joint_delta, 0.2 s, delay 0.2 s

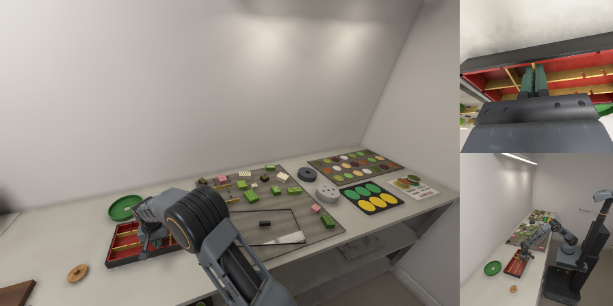R joints -33 42 87 -1 49 36, 499 282 37, 2 0 -100, 4 100 0, 3. Torso joints 490. Base. Head -18 31. Camera 24 138 692, 82 -27 -51, -31 -95 0

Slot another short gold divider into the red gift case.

R501511496504499495497 B500500500
